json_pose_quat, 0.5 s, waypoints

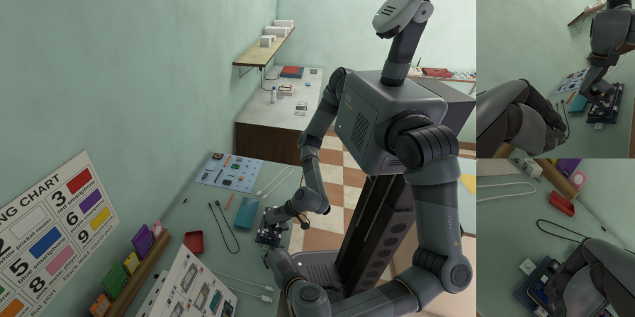R 378 82 853, 0 -1 -100, 98 -21 0, 0, tips 24 43 81, 23 47 124, 6 43 75, -13 40 67. L 408 284 981, 7 -43 -90, -34 84 -43, 0, tips 16 -41 123, 24 -52 125, 6 -51 124, -13 -52 121. Base. Camera 530 687 1687, -3 -80 -60, -100 6 -3
{"right": {"position": [0.378, 0.082, 0.853], "rotation": [0.002, 0.778, 0.629, -0.004], "gripper": 0.000, "thumb": [0.024, 0.043, 0.081], "index": [0.023, 0.047, 0.124], "middle": [0.006, 0.043, 0.075], "ring": [-0.013, 0.040, 0.067]}, "left": {"position": [0.408, 0.284, 0.981], "rotation": [0.002, 0.176, -0.959, 0.224], "gripper": 0.000, "thumb": [0.016, -0.041, 0.123], "index": [0.024, -0.052, 0.125], "middle": [0.006, -0.051, 0.124], "ring": [-0.013, -0.052, 0.121]}, "base": [0.000, 0.000, 0.000]}

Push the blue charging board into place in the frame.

{"right": {"position": [0.382, 0.080, 0.852], "thumb": [0.024, 0.045, 0.080], "index": [0.023, 0.048, 0.124]}, "left": {"rotation": [0.001, 0.176, -0.959, 0.223], "thumb": [0.016, -0.044, 0.122], "index": [0.024, -0.050, 0.124], "middle": [0.006, -0.050, 0.124]}}
